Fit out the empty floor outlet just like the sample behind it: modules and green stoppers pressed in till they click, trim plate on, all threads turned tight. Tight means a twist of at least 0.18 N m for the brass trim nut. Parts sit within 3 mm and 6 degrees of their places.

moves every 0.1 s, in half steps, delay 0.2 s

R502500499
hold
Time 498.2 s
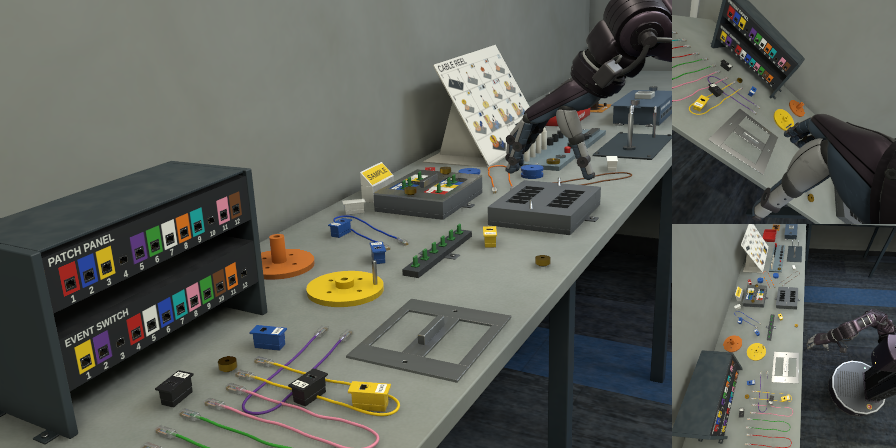C519 R564567486500600500419500558081t513490603i518589604m503590605r489590602l476588586e647547480

Ri501500500r500491501l500498501
R501498497m501500500r500464495l502480506
Ri502500500m502500500r502446473l505455497
Rr502456456l506448473
Rl504466460
hold
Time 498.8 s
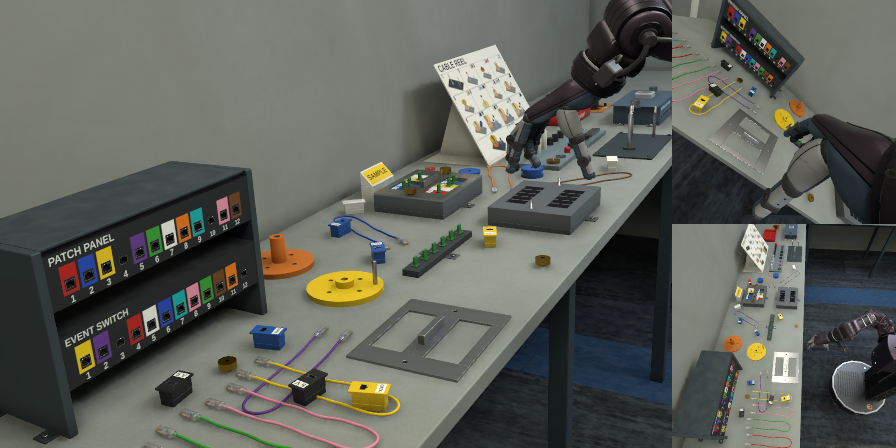C519 R564567486500600500419500558081t513490603i519589604m504590605r489554597l478566591e647547480

Rl500500487
Rr500500498l501500498
R500496500r500500498l500500498
R500488500e500488500
R501476497r500500498l500500499e500474500
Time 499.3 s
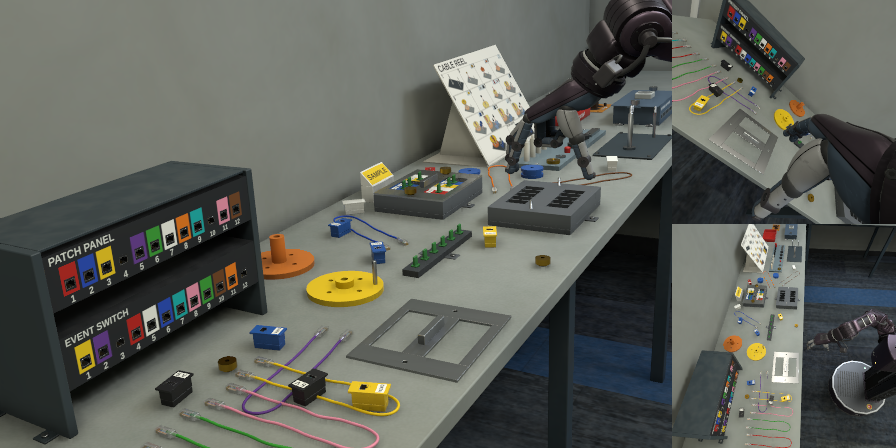C519 R564567486500600500419500558081t513489603i520589604m505590605r491533559l482532552e647547480

R501462497l500501499e500460500
R501450497e497458499
R502442499r500500499e494458497
R501444497r500501499e495458496
R501450497e496458497
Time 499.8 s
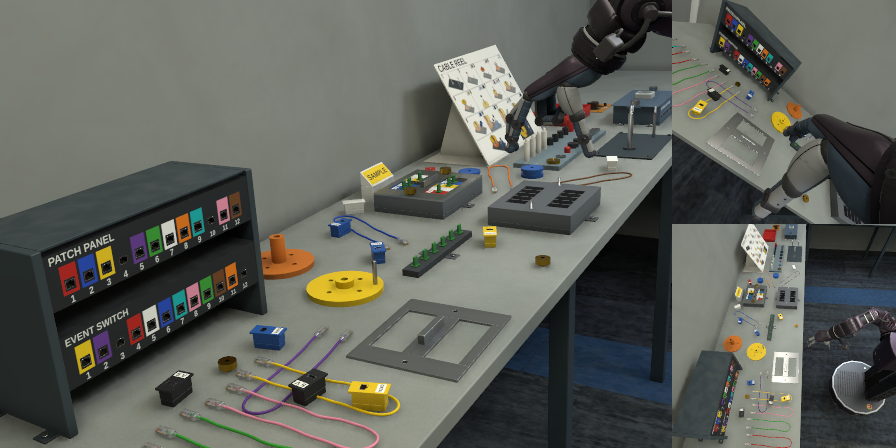C519 R564558486500600500419500558081t513489603i520589604m505590605r491533557l482533550e646541480

R499452498e497456499
R500452500e500454500
R502456499e503452501
R502456499e501454502
R501454497e500454500
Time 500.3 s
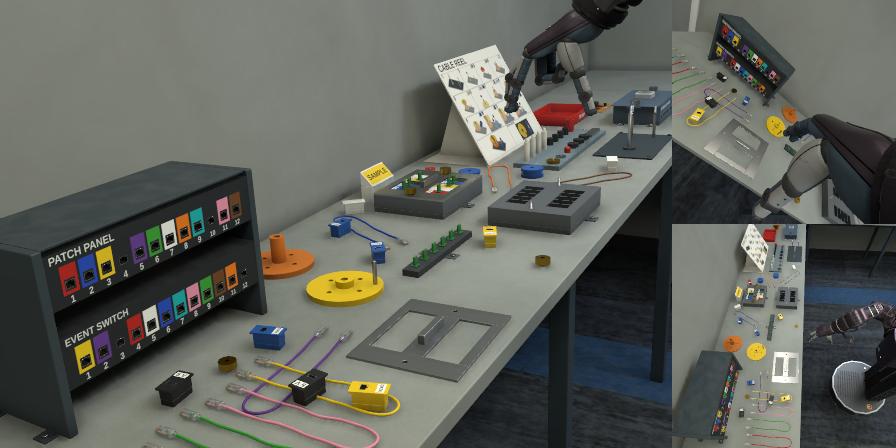C519 R564546487500600500419500558081t513489603i520589604m505590605r491534556l482533550e645530480

R499452498e500454500
R501452497e499452498
R502452499e500452500
R502454499e500454500
R502454499e500454500
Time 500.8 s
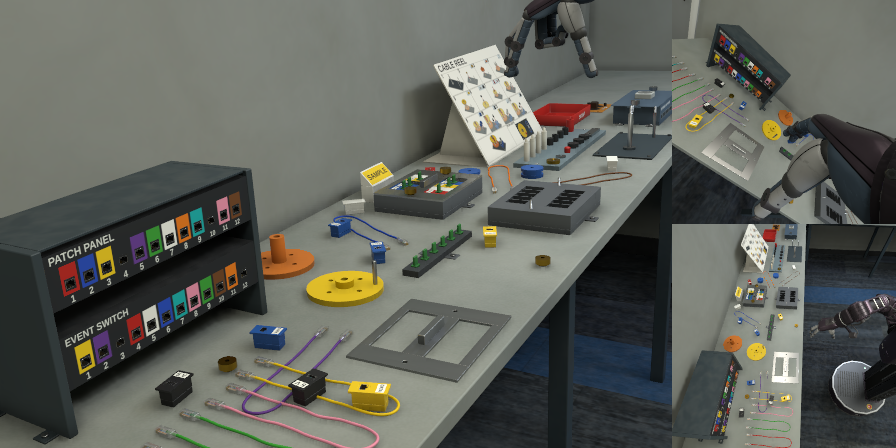C519 R564534486500600500419500558081t513489603i520589604m505590605r491534556l482533550e646519480

R501456497e501454502
R501458497e504452503
R499464498e507448505
R500474500e507458505
hold
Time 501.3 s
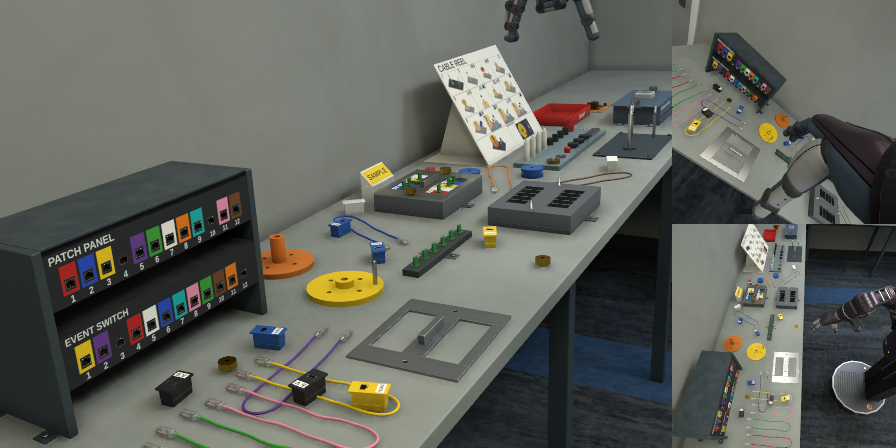C519 R564524486500600500419500558081t513489603i520589604m505590605r491534556l482533550e646507480

hold
hold
hold
hold
B502501501
B510502504
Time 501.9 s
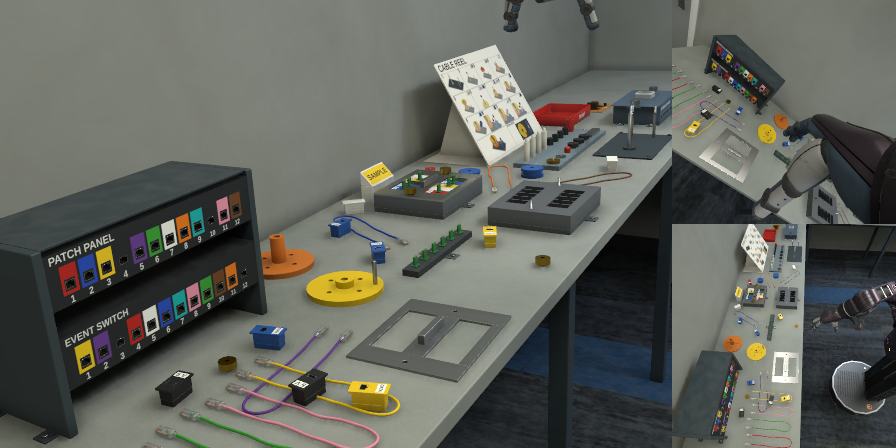C519 R564522487500600500419500558081t513489603i520589604m505590605r491534556l482533550e647502480

B521504508
B532507513
B542510518
B551512521
B557513523
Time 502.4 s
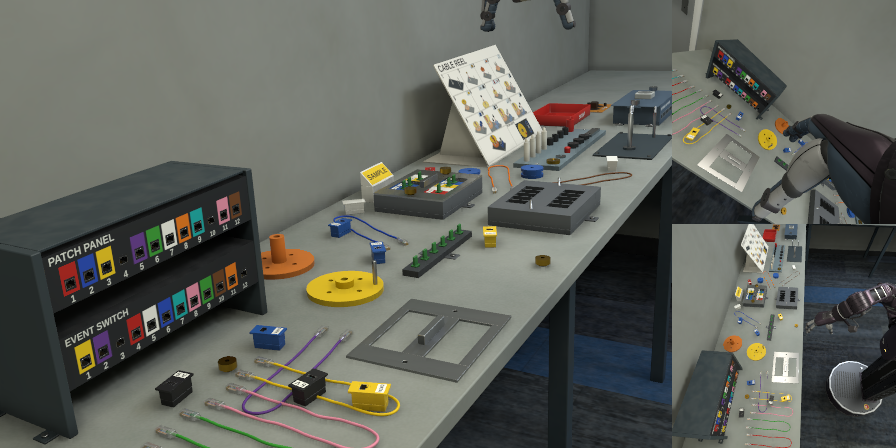C519 R555521487500600500417500556081t513489603i520589604m505590605r491534556l482533550e639502483

B562515525
R499500498 B564516527
B564515527
B565515527
B562515525
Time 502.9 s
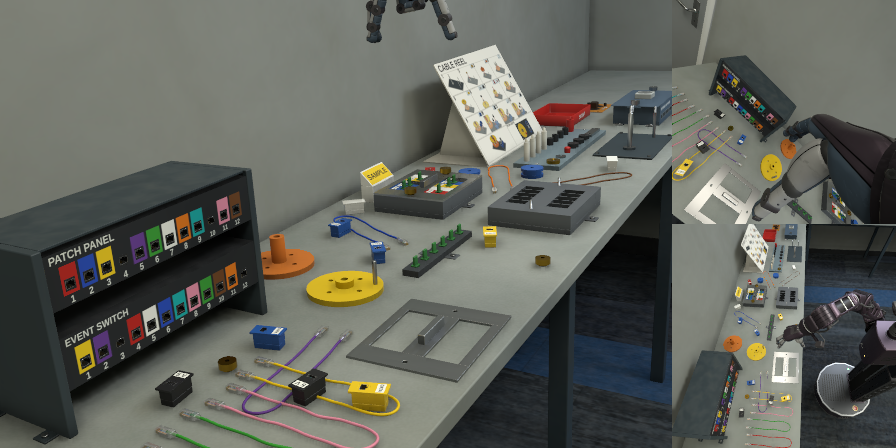C519 R519522486500600500412500548081t513489603i520589604m505590605r491534556l482533550e605502489

B557514524
B549512521
B540509517
B532507513
B521504509
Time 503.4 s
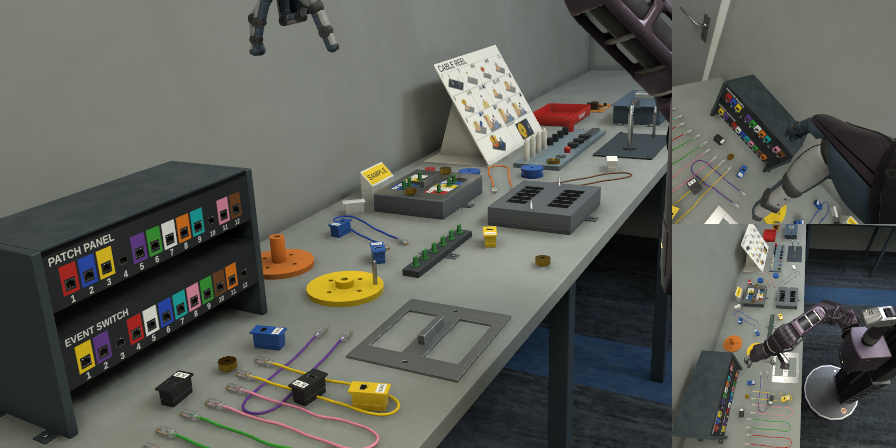C519 R486522482501600500409500540081t513489603i520589604m505590605r491534556l482533550e571502493

B510502504
hold
hold
hold
hold
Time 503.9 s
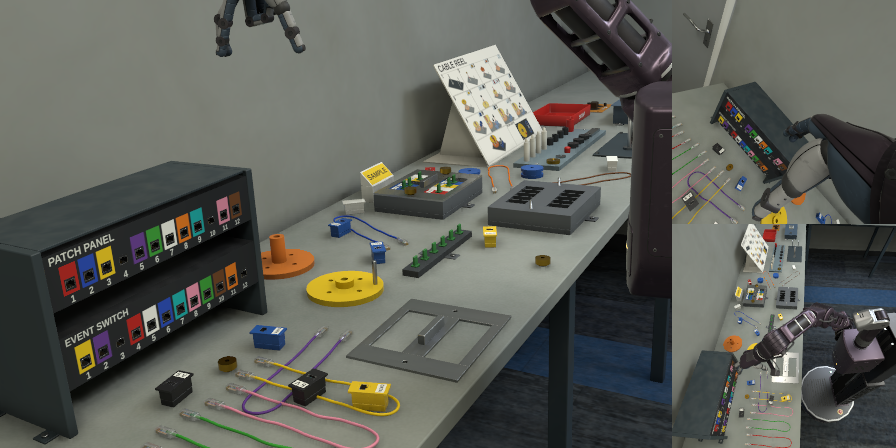C519 R479522481500600500408500538081t513489603i520589604m505590605r491534556l482533550e560502493

hold
hold
hold
hold
R501500497497500499500
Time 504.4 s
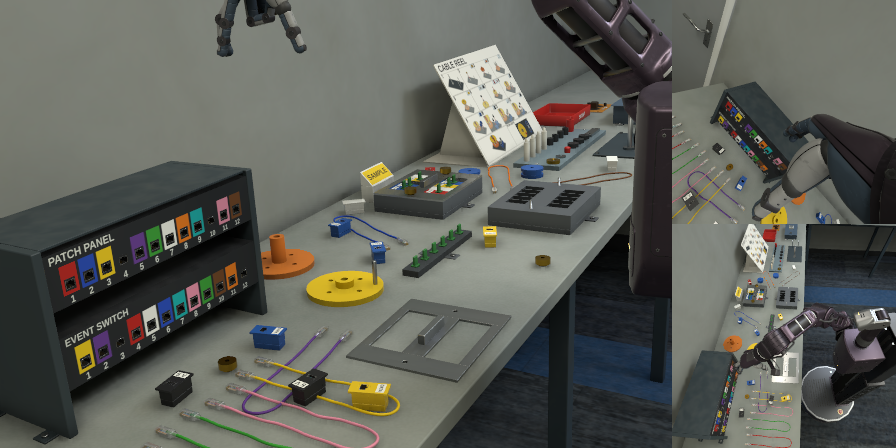C519 R478522481500600500408500539081t513489603i520589604m505590605r491534556l482533550e560502493

R497506490489500501500
R492514480473498500500
R490520469455498501500
R487520457437500501500
R488512447419504500500e497502556
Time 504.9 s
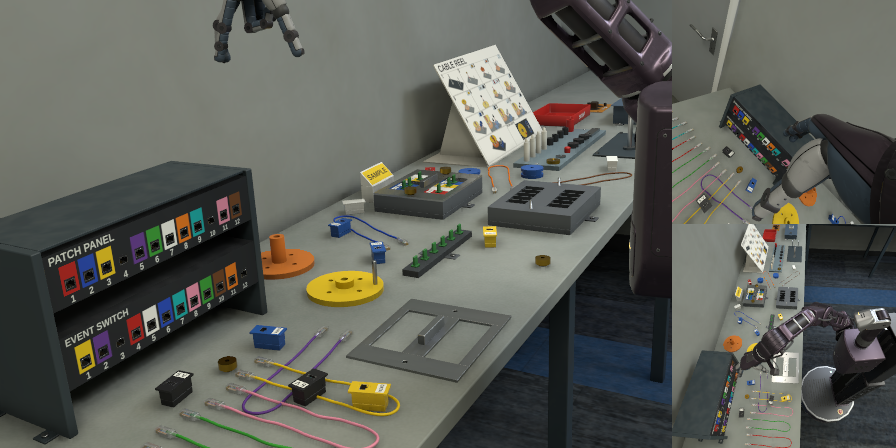C519 R477523478500599489407504538081t513489603i520589604m505590605r491534556l482533550e560502495

R491496439401510496500e498506564
R495474439383516489500e500510577
R498450449367524479500e501518592
R498422474354532470500e504526602
R497400511342540456500e511534612
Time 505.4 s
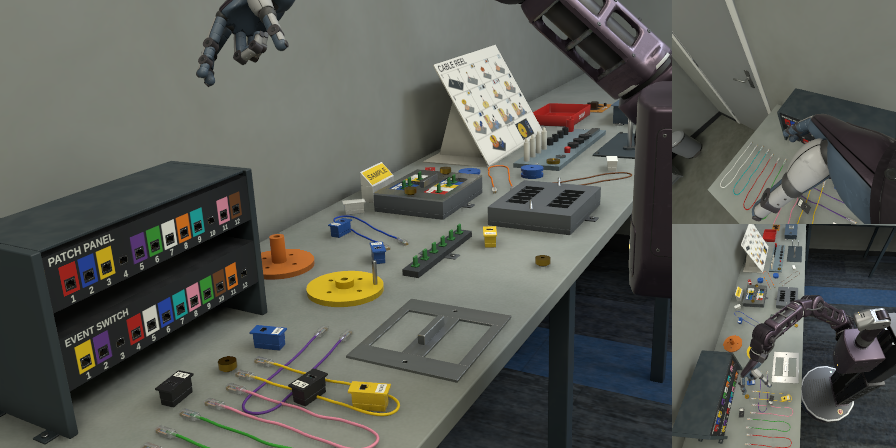C519 R475522462499563422411535529081t513489603i520589604m505590605r491534556l482533550e559504509

R493392556334544442500e517542615
R490402602331544428500e523550617
R487428644329544415500e532558617
R492468674330540404500
R502520684334536395500
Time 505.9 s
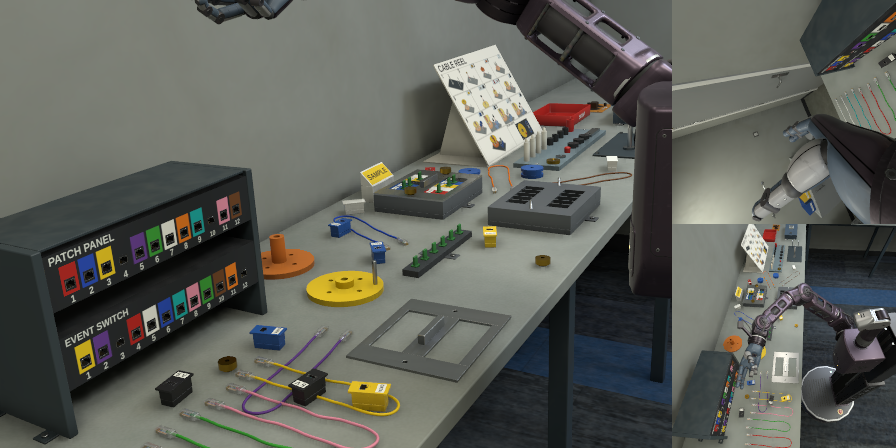C519 R472495473465446424441576473081t513489603i520589604m505590605r491534556l482533550e562512535

R520570677342534388500
R540616659357534387500e572568591
R562652637376536389500
R586676608394534388500
R608680581409534392500
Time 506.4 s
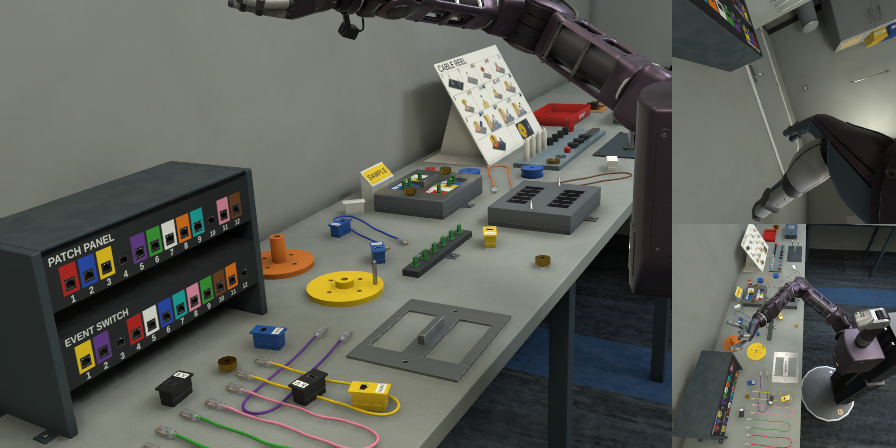C519 R474509519406473521472524407081t513489603i520589604m505590605r491534556l482533550e576527560

R625680566426532394500
R630678563444532398500e584528531
R632666558456526403500e579520522
R630640542462522414500e573512514
R626614525463516425500e566514510
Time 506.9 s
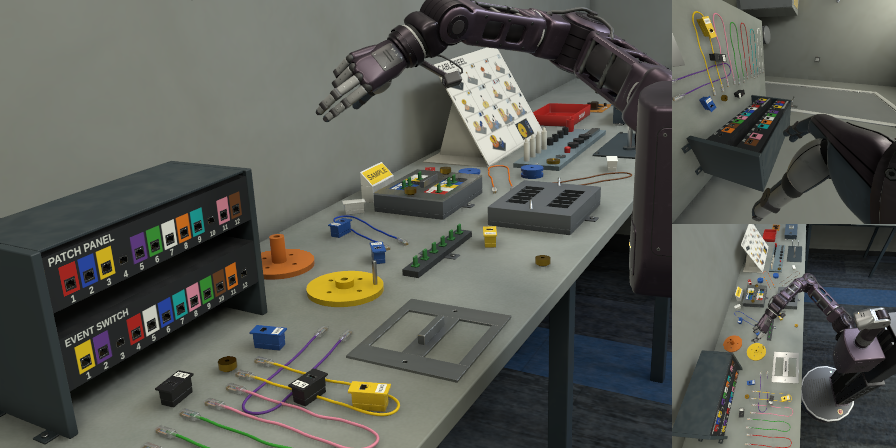C519 R503556539436570532450495413081t513489603i520589604m505590605r491534556l482533550e598539573

R617588509463514434500e556516507
R600564497465508446500e547514504
R579546492471506457500e538512503
R558532490479504468500e526510502
R538518491487502480500e516508501
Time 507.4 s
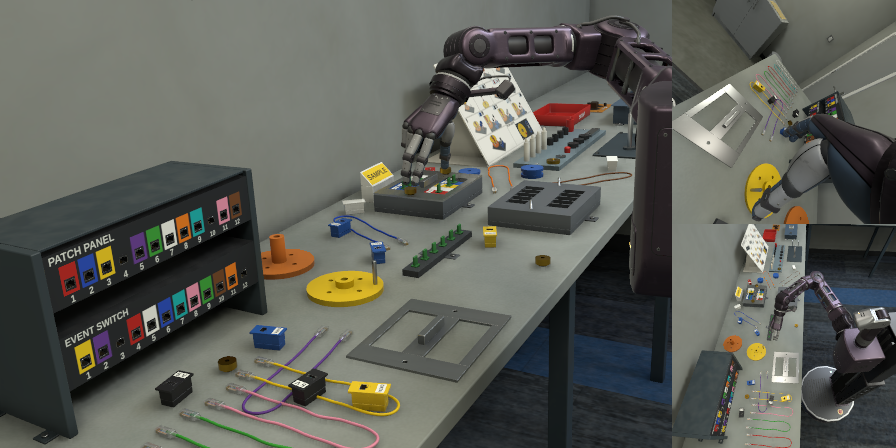C519 R533581542488599509439499421081t513489603i520589604m505590605r491534556l482533550e613543575

R518508495493500490500
hold
hold
R499500498
hold
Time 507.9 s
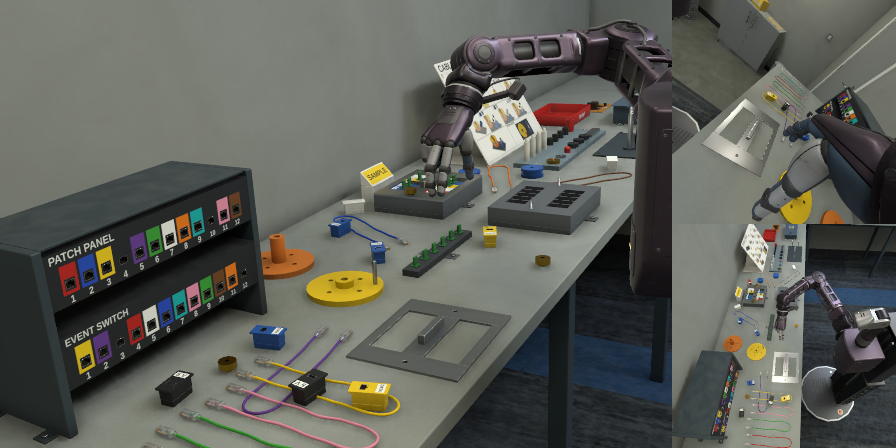C519 R541584541500600500438500421081t513489603i520589604m505590605r491534556l482533550e617544575

R497498495t500505501i500494501m500495500
R485492481i500492501
R471484461m500495500
R450484434t500504500m500495500
R430488410t500511502i500496501m500495501r500500499e411450481
R417494392t500503500i500501500m500498500r500499500e389446470
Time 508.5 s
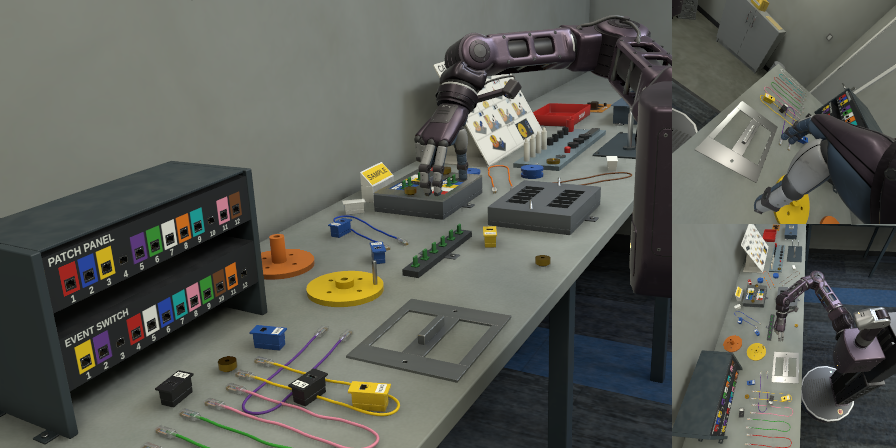C519 R537582536500600500438500421076t513494604i520581605m505584605r491534556l482533550e614542575

R412496384i500501500r500499500e380446457
R410498380e376454443
R410500380e375460430
R408500381t500499500r500501500
R408500381
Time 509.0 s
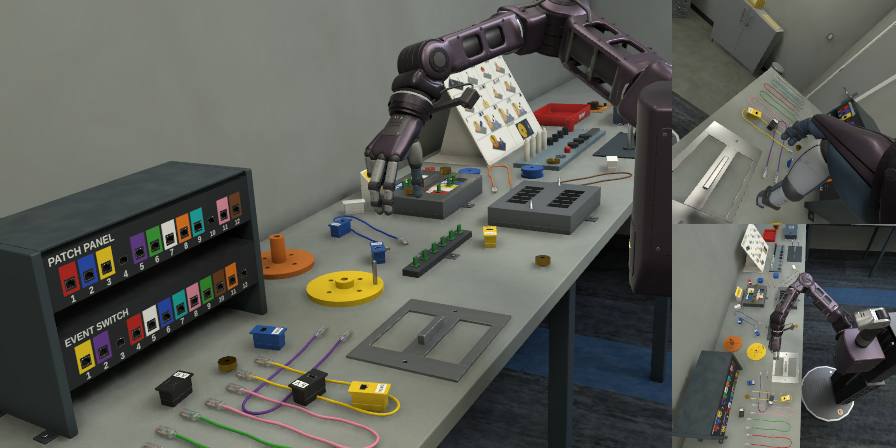C519 R516581510500600500439500421071t513498604i520581606m505581605r491533556l482533550e587530567

R410504380e392492405
R410514380e399500397
R415540389
R426568401
R443602426
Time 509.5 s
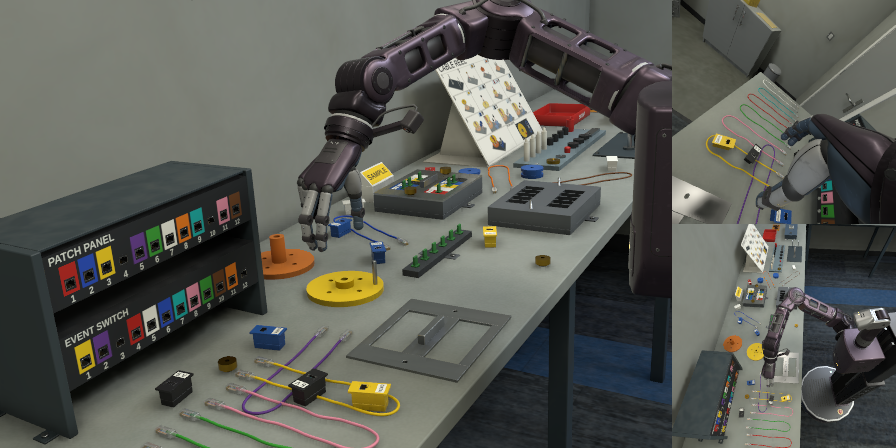C519 R494583482501600500439500421071t513497604i520581606m505582605r492534556l482533550e560526545

R462624450e444570446
R481632476e461566464
R493624490e472564476
R499598498e485558492
R502568499e491552500
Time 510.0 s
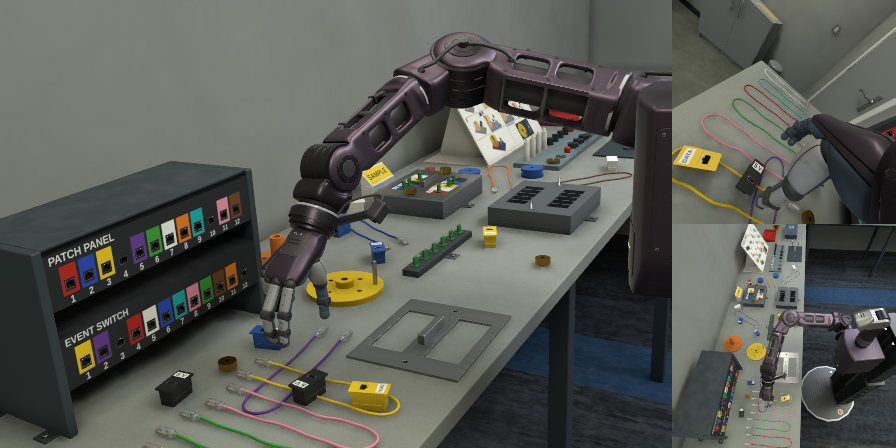C519 R483609468500600500439500421071t513498604i520581606m505582605r492534556l482533550e543540529

R503534501e494532501
R503514501e499512503
Re501500502
hold
hold
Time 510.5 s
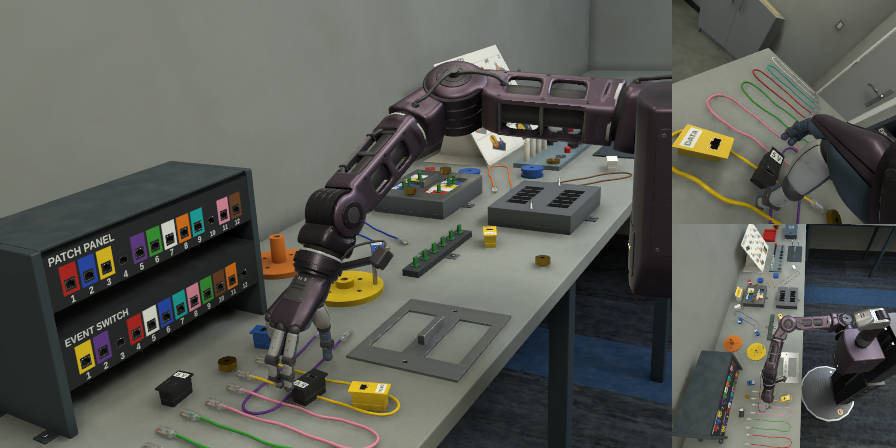C519 R483622469500600499438499421071t513498604i520581606m505582605r492534556l482533550e541550528

hold
R501498497
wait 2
R503510496502500499500t500512500i500489500m500488500
R503524494e495522496
R503530494t500511500i500490500m500488500e497528499
R503526496t500509500i500491500m500495500e499526503
R502514499t500504500i500496500m500495500e499518503
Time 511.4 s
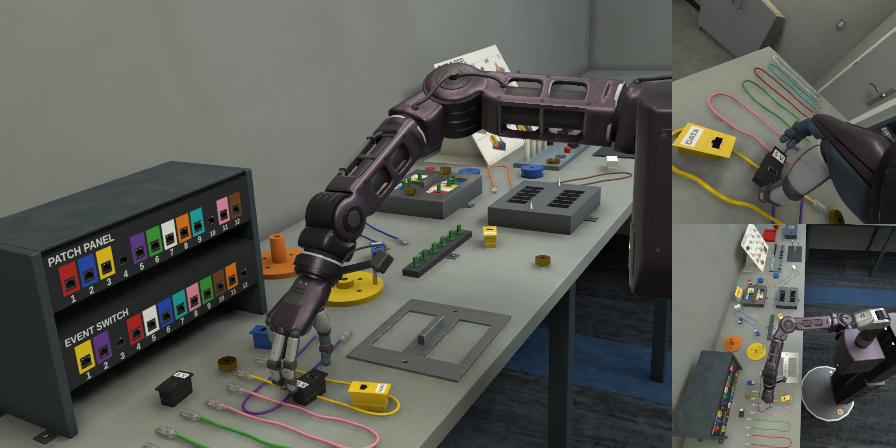C519 R483624468500600500438500421055t513506605i520573606m505573605r492534556l482533550e541551528

Rt500499500i500499500m500501500
Rt500509499i500496499m500495499r500500499l501500499
Rt501521496i499490498m500491497r500500497l500500498
Rt502530492i499485497m500485496l501500498
Ri499486498l501500498
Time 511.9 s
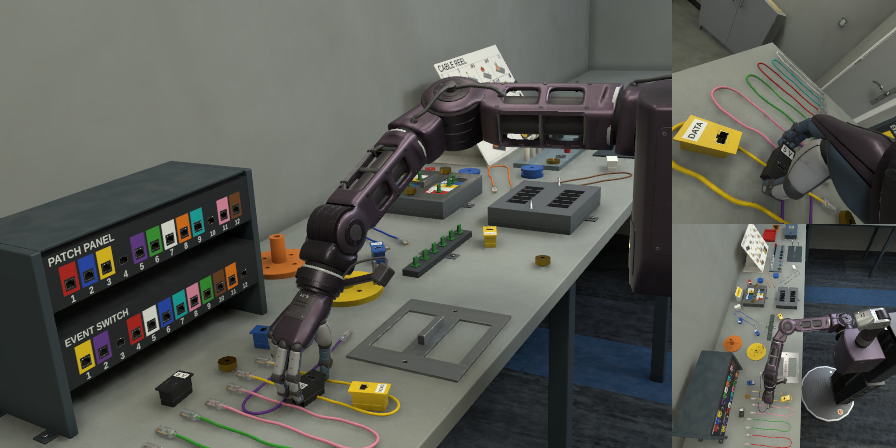C519 R484627468500600500438500421044t513511605i520567606m505567605r492534555l482533550e541555528

Ri499484497m499485496r500500498l501500498
R502494499t502522495i499485498m499486497r500500498
R501476497t502518497i499488499m499489498r500500498l500500498
R502450499t501515497i499491499m500491498r500500498l500500498
R505418502500502500500t501511498i499493499m500493498r500500498
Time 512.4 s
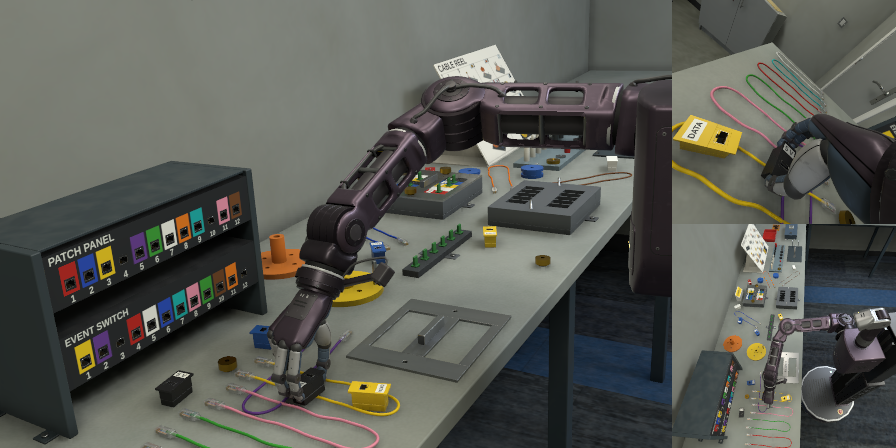C519 R484627468500600500438500421037t513515604i520565605m505565605r492534552l483533547e541555528

R513402511500504500500t501508499i499495499m500495499r500500498l500500498e520430521
R539428549501512502500t501506500i499496500m500496500r500501498l500501498e539424549
R569468588501522502500t501509499i500495499m500495499l500501499e561438581
R586494613500528500500t501514498i500493499m500493498
R592500616500528500500t501515498r500501499e588472603
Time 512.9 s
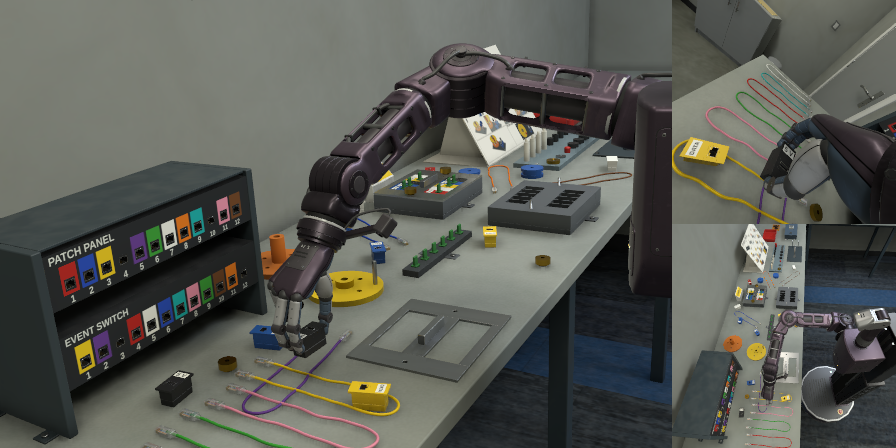C519 R486610472499600501436500423039t513513604i520565605m505565605r492534549l482534544e545542533

R592500615500528500500l500501499e599490604
R592500616501528502500e610510603
R593502618503530501500r499501499e625528601
R592500615503528501500e636538591
R590500616502528499500e646550577
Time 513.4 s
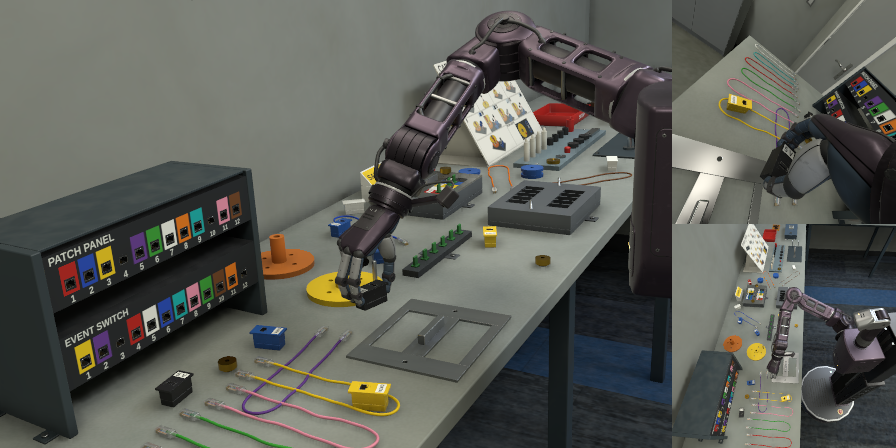C519 R508609500498600500420499441038t513514604i520565605m505564605r492535547l482535543e568536558

R590500616502528499500t500513498e659554561
R592502616502530499500e671562546
R592502619503530501500e673558525
R591500617503530501500t501513498e669564504
R591500617502528499500
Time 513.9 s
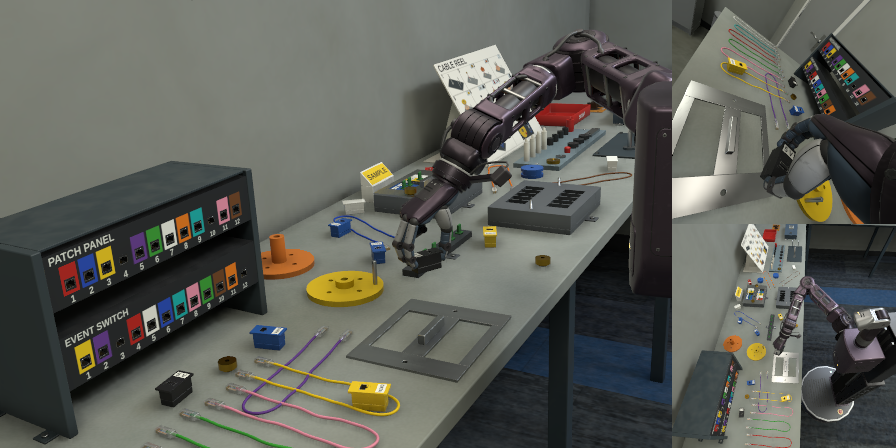C519 R530609528497600502408498462038t513513604i520564605m505564605r491536547l482535543e604548575

R592502619502528499500
R589500618502528499500
R589500618504530498500e614556450
R589500618504530498500
R590502620503530501500
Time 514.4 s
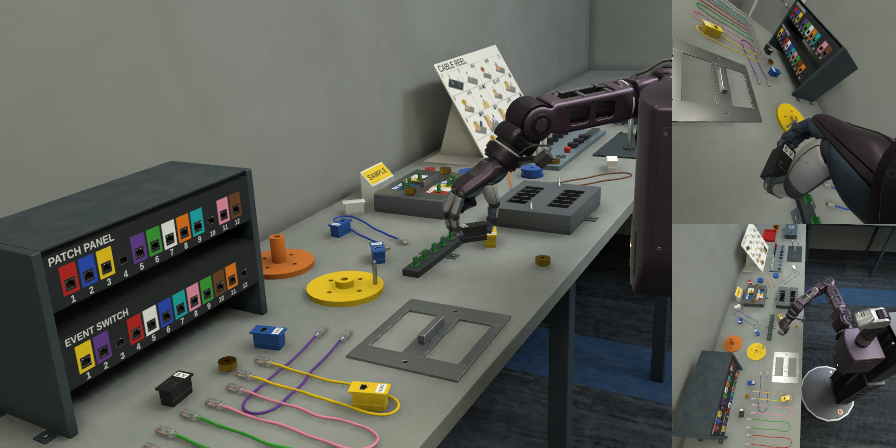C519 R552609557496600503401496485038t513514604i520564605m505564605r491536547l482535543e642562571

R591502622502528499500
R590502620504528498500e548524462
R589500618504528498500e533524469
R590500620504530500500e524518476
R590498620503530501500e515508485
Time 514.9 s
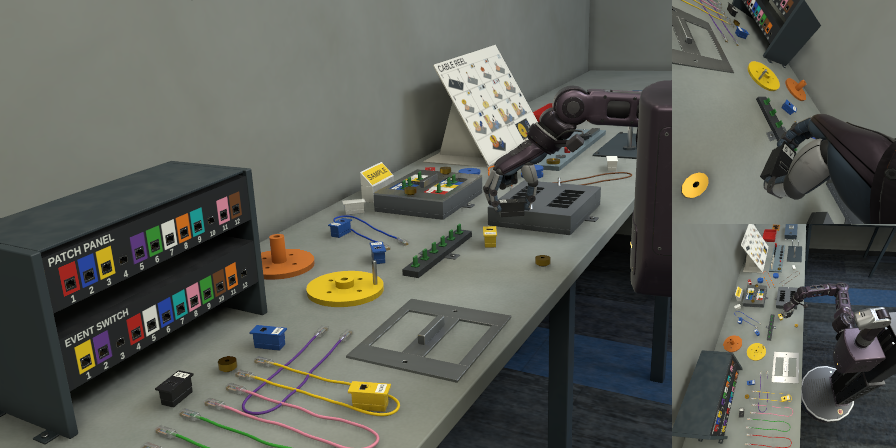C519 R574609586496600505400496509038t513514604i520564605m505564605r491536547l482535543e660571559

R589500618502530499500e504502495
R589500618504530498500e494500505
R589500618504530498500e488496511
R589502618504530498500e477492521
R583506610504526498500
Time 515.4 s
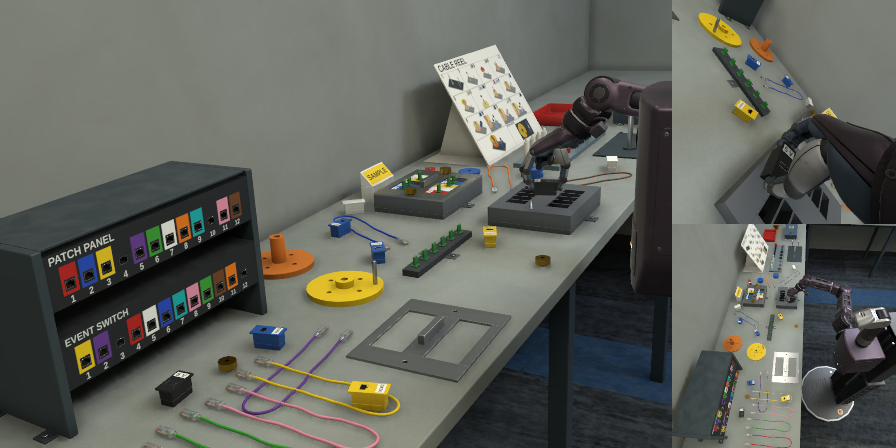C519 R596609614497600507406495533038t513514604i520564605m505564605r491536547l482535543e663574556

R573514600504524498500
R551524568504518498500
R529530539
R512522514
hold
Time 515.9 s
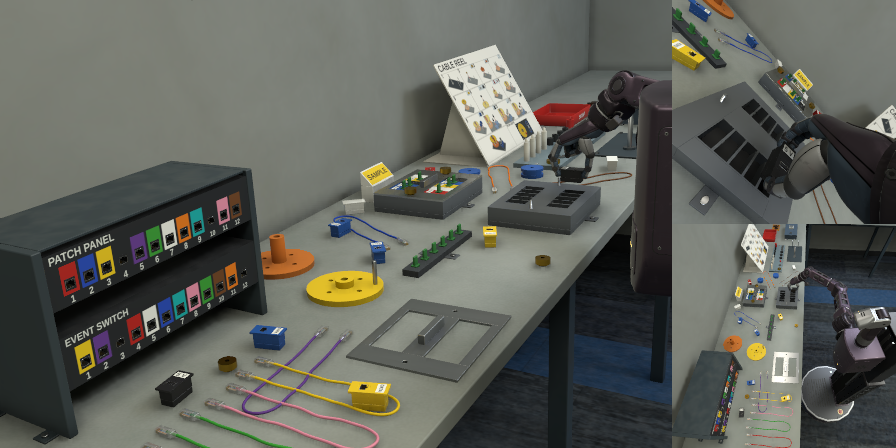C519 R614612639499600509415494552038t513514604i520564605m505564605r491536547l482535543e657572562

R498500501502502499500
Rt502513498
hold
R497502499502500499500
R496510500503502496500
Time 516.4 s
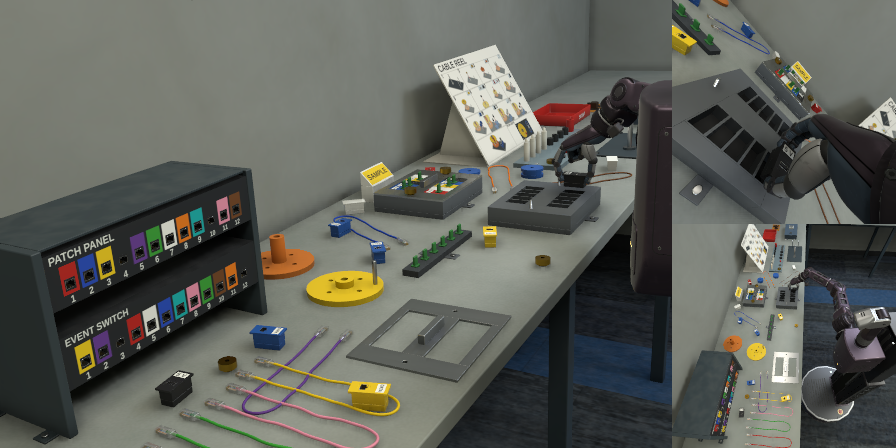C519 R616615641499600510416494553038t513513604i520564605m505564605r491536547l482535543e656572562

R496512500503502496500
R496508500
hold
hold
hold
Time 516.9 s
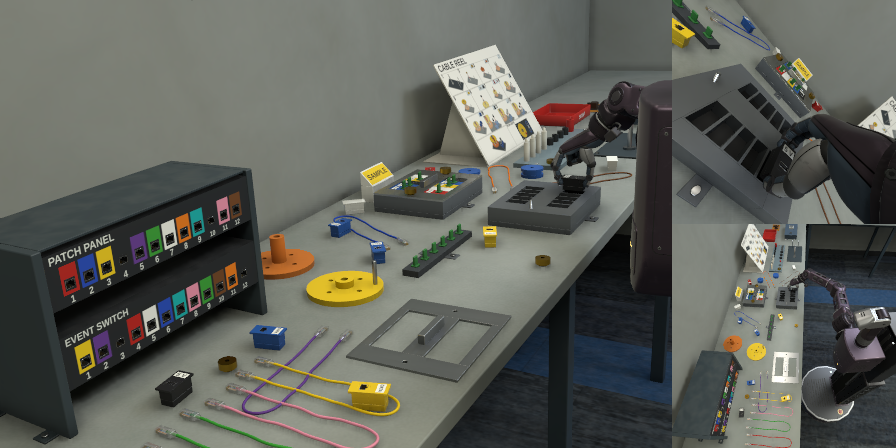C519 R616617641501599511416495554038t514513604i520565605m505564605r491536547l482535543e655572562

hold
hold
R498498496
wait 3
R498500496500498500500
R499500498501496502500
R499502498
R499504498
R498506496
R498508496t500514498
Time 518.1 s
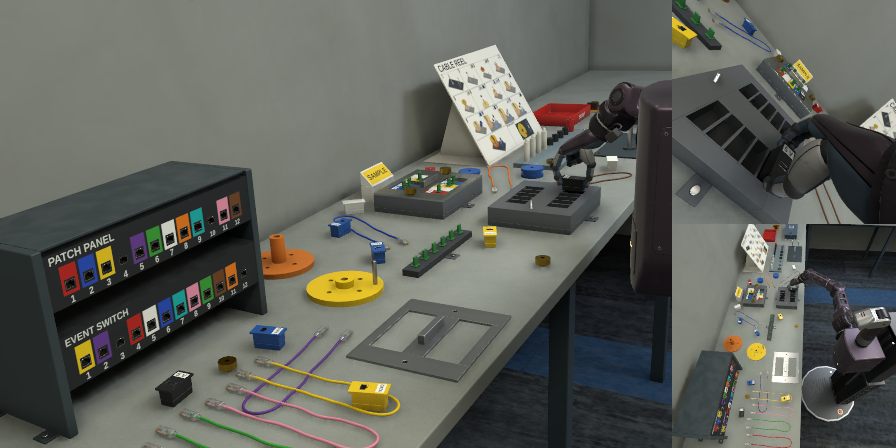C519 R616617641500599511415494552038t514513604i520565605m505564605r491536547l482535543e655572563

R498510496
R499510498
hold
hold
hold
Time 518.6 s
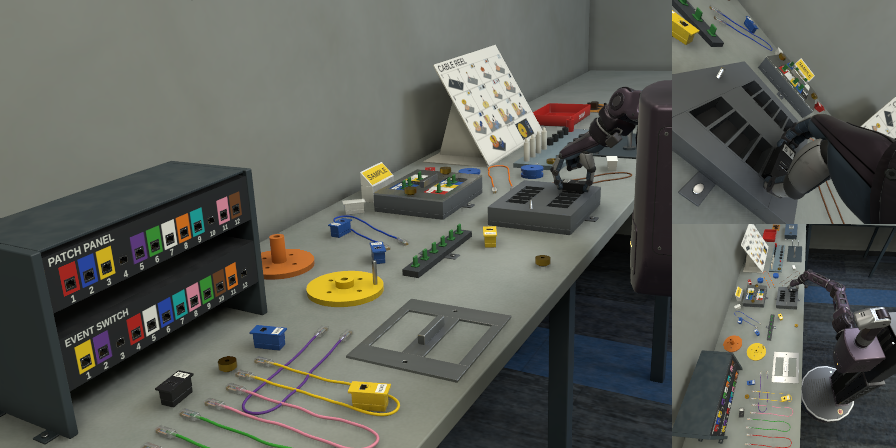C519 R616619641500599511415494553038t513514604i520565605m505564605r491536547l482535543e655573562

Rt500507499i500497500m500497499
Rt501500500i500499500m500499500
Rt500498500i500502500m500502500
Rt500496500i500504500m500504500
Rt500491500i500510500m500511500r500500501l500500501
Rt499489500i500510500r501497503l501497503
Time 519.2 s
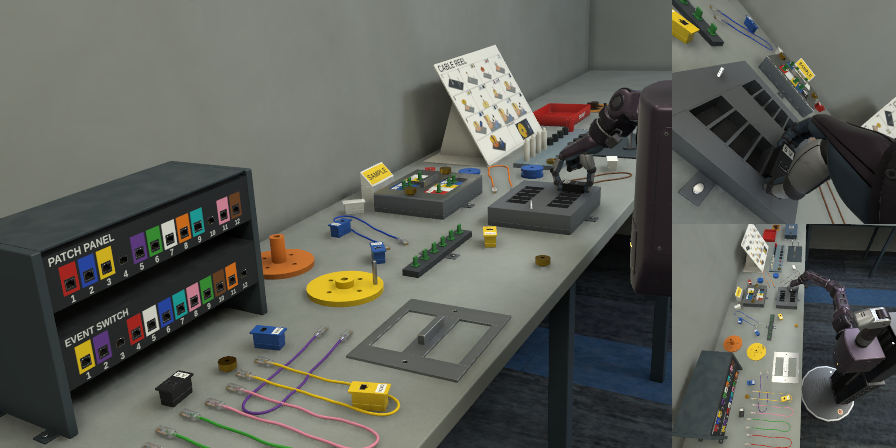C519 R616619641500599511415494552041t513512604i520566605m506565605r491536547l482535543e655573563

Rt499490500i500506500r500498505l500499503
Rm500502500r500499503l501498505
Rt500501500r500500502
Rr500500502l501499503
hold
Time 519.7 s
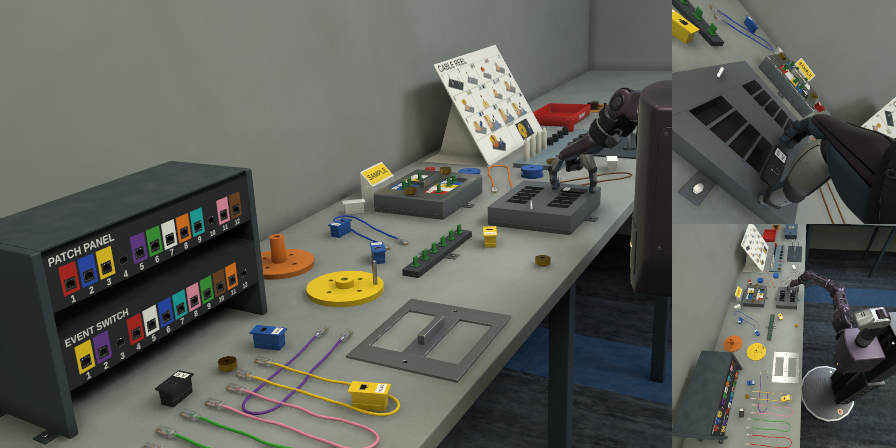C519 R616620641500599511415494552063t512500604i520576605m506576605r491534551l482534546e655573563

Rr500500502l500500501
R498486496t500501500r500500502l500500501
R499464498498500505500
R487456505498498513500r500500502
R466466518499498521500
R454484524499498521500
